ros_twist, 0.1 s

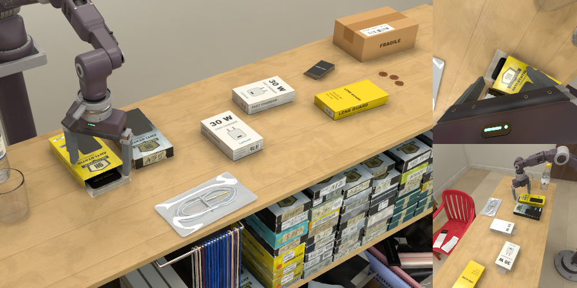R 619 24 47, -12 -1 -99, -72 -68 9, 110. Camera 1616 -320 867, -67 43 -60, 55 84 -1

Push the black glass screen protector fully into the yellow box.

twist: {linear: {x: -0.041, y: 0.002, z: -0.012}, angular: {x: -0.22, y: 0.18, z: -1.16}}
gripper: {position: 0.110}
